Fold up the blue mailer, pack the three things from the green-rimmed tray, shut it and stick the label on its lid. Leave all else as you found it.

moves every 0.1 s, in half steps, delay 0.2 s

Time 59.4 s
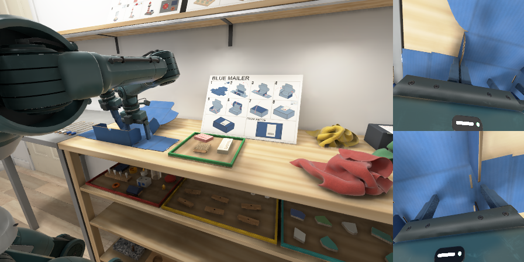C520 R433583454505599514592500460099e478506393 L398571482512596527591500459002e322506448

L492524480520500492500
L489534477503500499500
L485544471486502507500
L484554464474502512500
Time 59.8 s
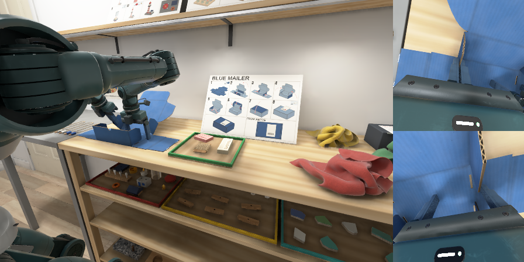C520 R433583454505599513592500460099e478506393 L397572479522585548591500459002e313507446

L483562461469500514500
L484558468471502515500
L490548480
hold
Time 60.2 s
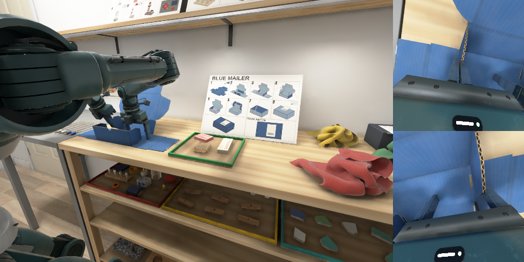C520 R433583454506599514592500460099e478506393 L395575475519589541591499459002e312508446

hold
hold
hold
R496512500496500498500
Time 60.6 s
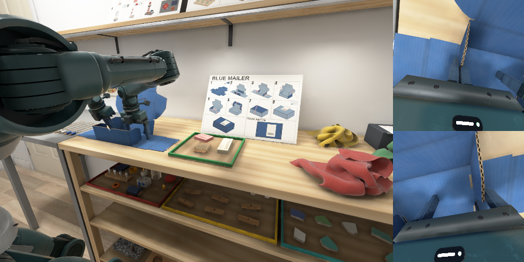C520 R433583454506599514592500460099e478506393 L394577473518591538591500459002e312509446

R494498504496504498487
R498494504491504500500
R510492502487502505480
R514496498483500507500
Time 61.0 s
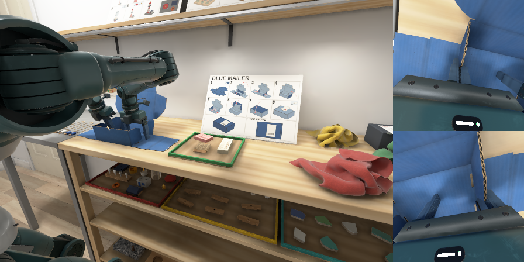C520 R433582454506599512591500459088e477506394 L394577473517591537591500459002e312509446

R516496499483500507482
R516496499484500506500
R516496499486500507482
R513496500485500508500
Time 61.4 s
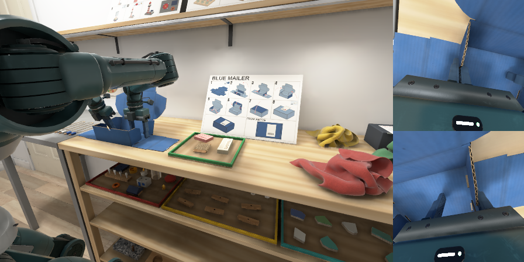C520 R436581453501600501591499458060e477507394 L394577473517591537591500459002e312509446

R515496501483500507483
R516496499483500507500
R514496498485500508483
R514496498485500508500
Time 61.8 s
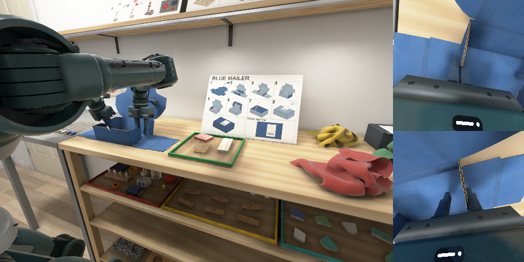C520 R439579452496599490591500458034e476509394 L394577473517591537591500459002e312509446

R513498500486500507487
R508500502489500504500
R504504502
hold
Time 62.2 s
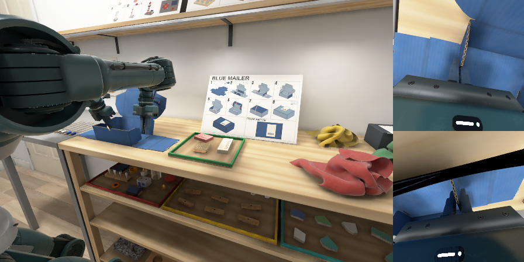C520 R441578452490597480591501458012e475510395 L394577473517591537591500459002e312509446

hold
R501502503500500500488
hold
hold
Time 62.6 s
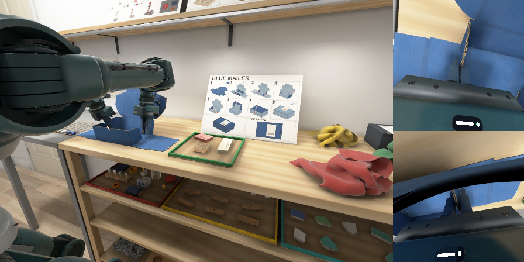C520 R442578451490597479591500458007e474511395 L394577473517591537591500459002e312509446

hold
L498528499491500505520
hold
L498524499494502504500
hold
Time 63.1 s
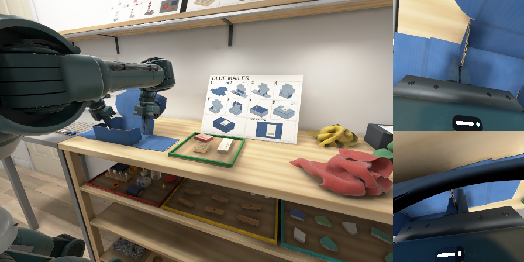C520 R442578451490597479591500458002e474511395 L394578473517591537591500459004e312509446

hold
hold
R498508499508500497500 L500486500497500501503
R499518497520500492500e527484486 L498460495494500504500
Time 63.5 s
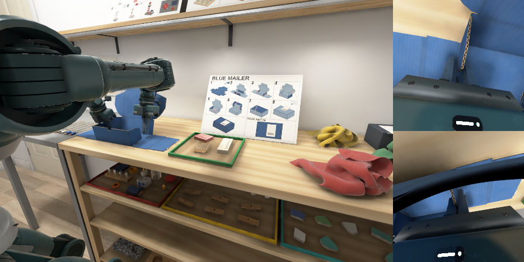C520 R442578452490597478591500458002e474511395 L394581473516593534591500458022e313510446

R498528495528500487500 L497438492491500505500
R499534493531500486500 L497432492489500504500
R500536491530500488500 L497434492488500506505
R500538491526498488500 L496434494488500506500
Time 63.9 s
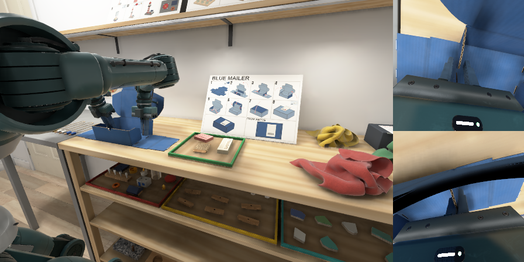C520 R441580451497600495591500458002e480507392 L393571471514594530591500458025e312504446

R498536490517498493500 L479452501484500501490
R498530490504500500500 L442482519476500495500
R499528493504500502500 L414506532470502493482
L404512534469504490500
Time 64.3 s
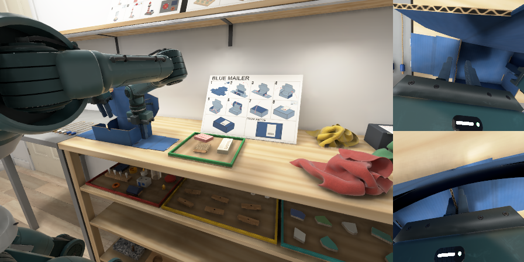C520 R441583451505599512591501459002e484505389 L390559471512597520591497458023e308501445

R499528493503500504500 L407514533469504490489e442516472
L411518533469502490500e457510475
R499528493503500504500 L416530533473502487500
L420544533484502483500
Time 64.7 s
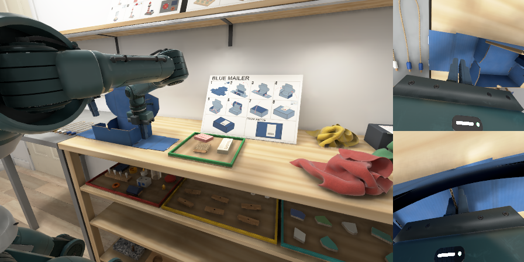C520 R441583451503599513591503459002e485505389 L372561477519598501589483458000e297504440

R499528493503500504500 L433554530491500482500
L447562523493500486500
R499528493503500504500 L471564515495500491500
R499528493503500504500e506506496 L494562504497500496500
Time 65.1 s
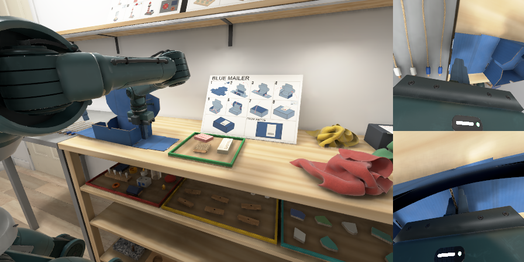C520 R441583451501599514591505459002e486506388 L356569483530595487586467461000e289509435

L505548498
L504524500
L502508501
hold
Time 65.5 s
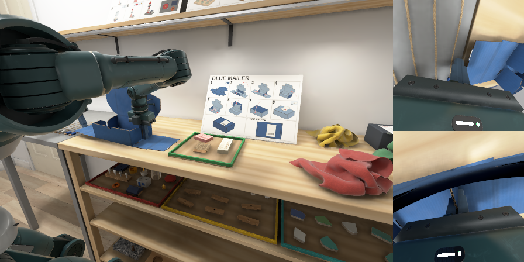C520 R441583451498599515591508459002e487506387 L353581485534593484584462462000e290514435

hold
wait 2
L499498502
hold
hold
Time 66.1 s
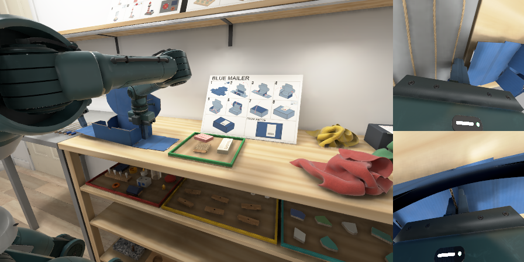C520 R441583451498599515591508459002e487506387 L353582485534593485585463462000e290514435

L502502501
hold
L503502499
L510502489500498500500
L514500480499496497500
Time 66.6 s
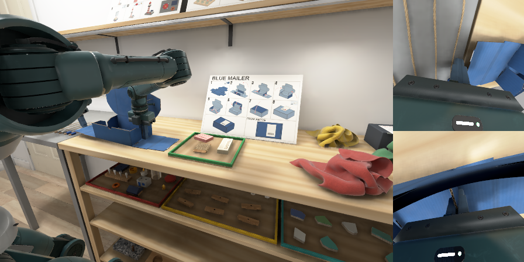C520 R441583451498599515591508459002e487506387 L353582485534593485585463462000e290514435

L513486482498496495500
L511472492496498489500
R499528493501500498500 L512460497493500486500
R499528493498498495500 L518454495493500483500
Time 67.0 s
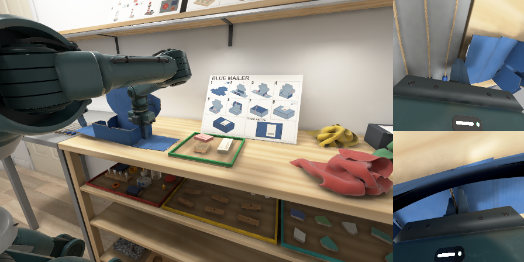C520 R441583451498599515591508459002e487506387 L355579481538591485584459464000e287513434

R498528495499498493500 L524452491491500482500
R498528495499496493500 L528452491492500480514
R498528495497496492500 L528460491491500478500
R498528495497496492500 L526470492490500475528
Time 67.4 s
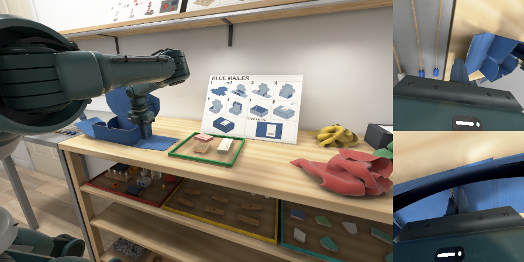C520 R441583451501599514591505459002e486506388 L358570480547586480579448467000e286513433

L528480491491500478500e500502500
L532482489492500480525e500498500
R498528495501496498500 L538486485493500483500
L540496486493500486521
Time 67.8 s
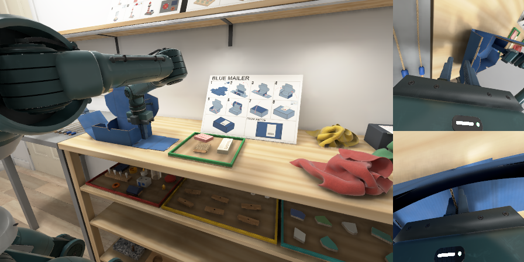C520 R441583451505599513591501459002e484505389 L364563478561575475569434471031e286513432

L540504486495500491500
L538510485498500495519
L535518488
L529524490
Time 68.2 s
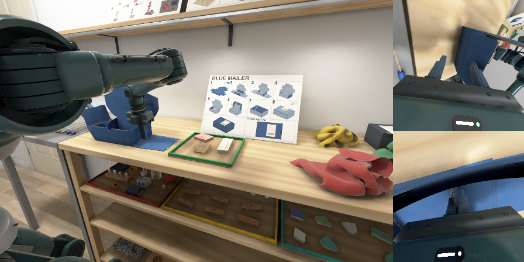C520 R441583451505599513591501459002e484505389 L373562474567568472563427473065e287514433

L519516493
L507508499
hold
hold
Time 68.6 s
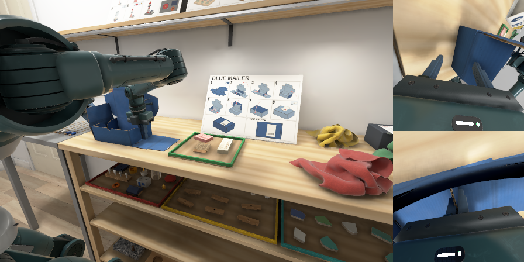C520 R441583451505599513591501459002e484505389 L377565472568568472563427473070e288516434

hold
L531496490500500500503
L559490479499500502497
L562492476502502505496
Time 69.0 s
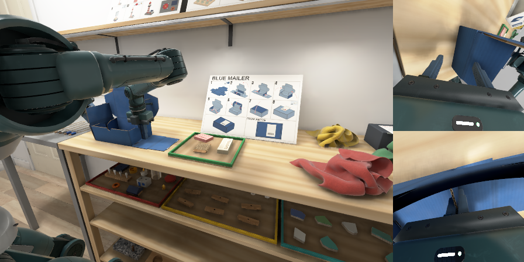C520 R441583451505599513591501459002e484505389 L377565472568568472563427473070e288516434

L544500483504500511494e524484518
L538502485506500512500e522486515
L540500486507500514492e527486517
L540502486506502516500e534482521
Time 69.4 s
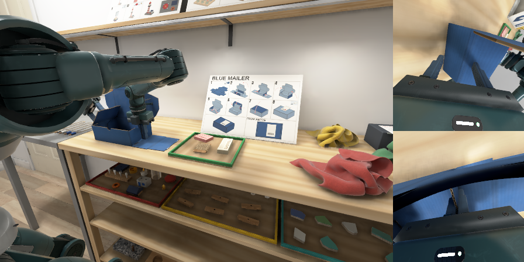C520 R441583451504599513591502460002e484505389 L388564467564572473567431472068e293515437

L538506485509500522500e540476523
L525512490520498536490e543464525
L512520497531496550490
L509528504540494550500
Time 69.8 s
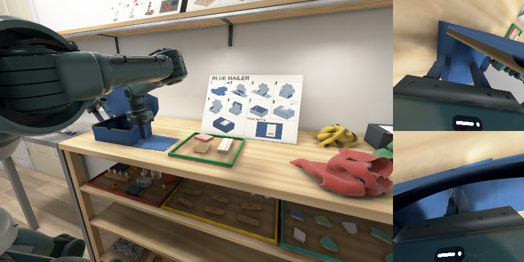C520 R441583451505599513591501460002e484505389 L395565464553582479576443468056e299511441

L511538510546492542494
L511546519550492530500
L513550524550494517491
L512548530548498505500
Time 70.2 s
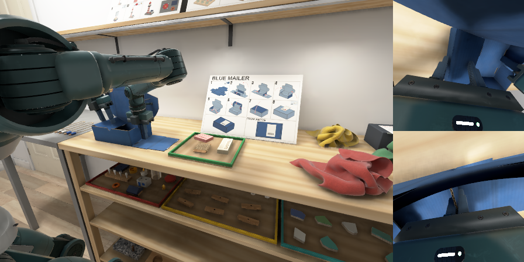C520 R441583451505599513591501460002e484505389 L395569465522597509591483461046e310502445

L515544529544500496485
L506536525530500492500
L501528512515502492490
L496526509506500496490
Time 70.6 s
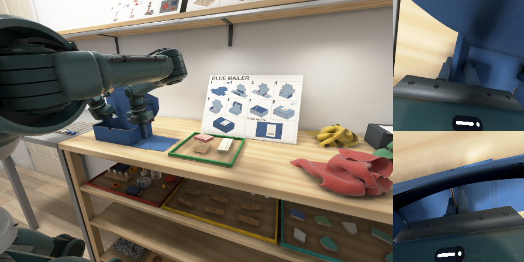C520 R441583451505599512591500459002e484505389 L395575471516590541592501462027e316501447

L489526508502498501490
R495528496 L489524508499498502490
L491522509500498504490
L492518507502498505490
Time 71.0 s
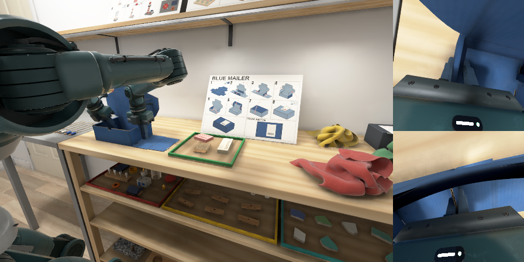C520 R441583451505599513591501459002e484505389 L395575471521587544592498460023e313503446

L494516508502498505490e510498502
L494516508500498504490
hold
hold
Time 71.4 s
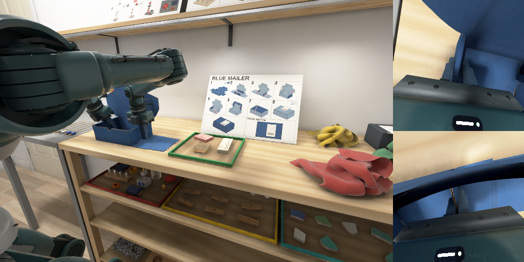C520 R441583451505599513591501459002e484505389 L395575472522587544592497460020e313502446

L494516508501498507500
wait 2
L494514508
L494510508
L494508508
L494506508
hold
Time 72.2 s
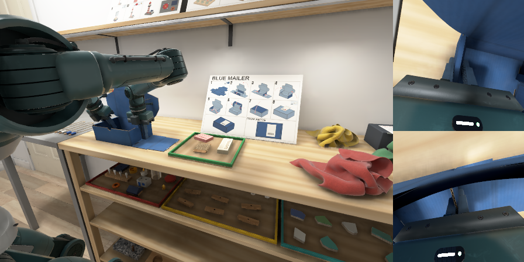C520 R441583451505599513591501459002e484505389 L395575472522587544592497460020e313502446

hold
hold
L500508504502500505508
L505512503502500505517
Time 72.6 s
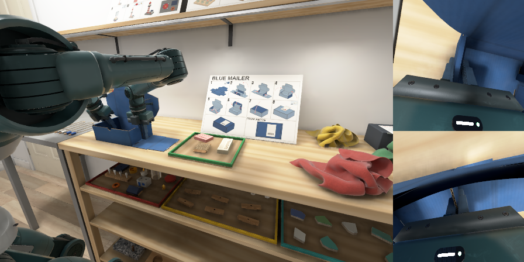C520 R441583451505599513591501459002e484505389 L395575472521587544592497461019e312502446

L512516499
L513512500500498504495
L504510502501498503500
L496512505500500500490
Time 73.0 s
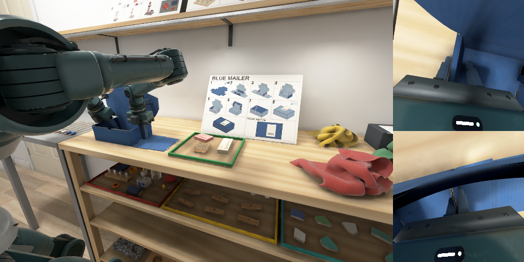C520 R441583451505599513591501459002e484505389 L396577471520587544592499460036e315503447

L496512505500502500490
L490510506499500502490
L490506506500500500490
L493504506499500502490
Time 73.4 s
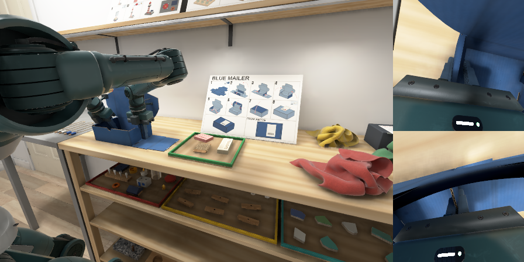C520 R441583451505599513591501459002e484505389 L395578472519587545592500461023e315503447

L496502505500500504490
L498500504500500504492
L499500502501502503493
L502500501499502502494
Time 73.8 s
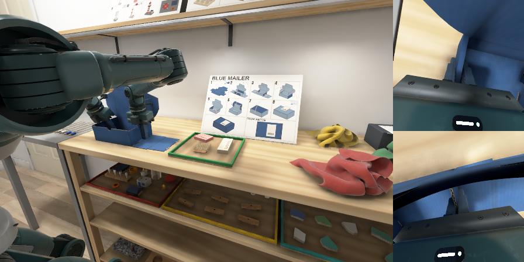C520 R441583451505599513591501459002e484505389 L394577472520587545592499461013e313503446

L504500500499500502495
L504500500500500500500
hold
hold
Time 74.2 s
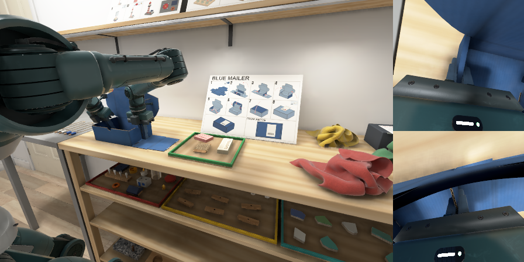C520 R441583451505599513591501459002e484505389 L393577473519587545592500461009e313503446

L503510499500500500508
L501518498
L501526498
L499536497e505508503
L497542496497502501508e504514502
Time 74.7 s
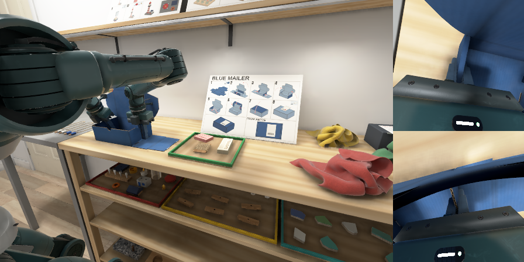C520 R441583451505599513591501459002e484505389 L393578473519587545592500461009e313503446

L495544496e508518502
L497538496
hold
hold
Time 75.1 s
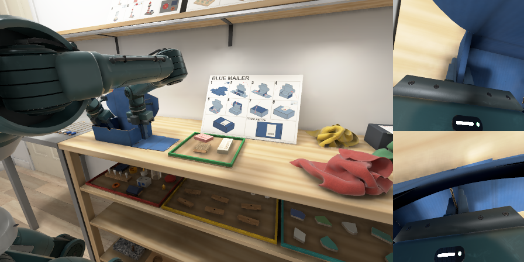C520 R441583451505599513591501459002e484505389 L393580472519588544592500461010e314504447

hold
hold
hold
R495522496501496498510 L498526499503502499490
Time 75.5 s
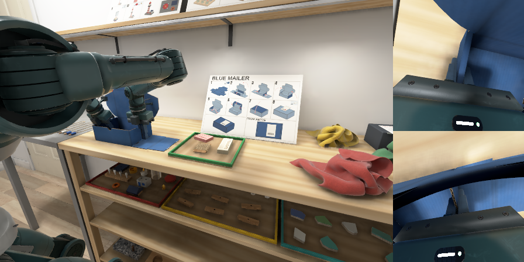C520 R441583451505599513591501459002e484505389 L393580472518588544592500461009e314504447

R495514496501496498518 L500518500
R495508496 L503512504
R493494497499498502512 L505506504
R492458494 L505504504
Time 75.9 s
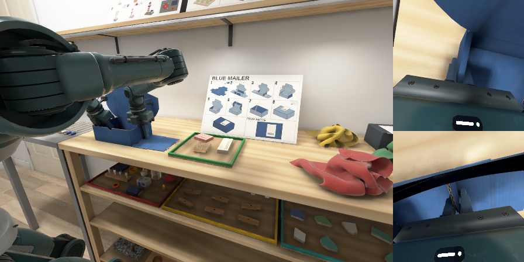C520 R441583450506599513592500460020e484505389 L393580472518588544592500461009e314504447

R498418490502500501505e510448489
R500400487
R506408483500500500490
R534444474498500510500 L497504501501500498500
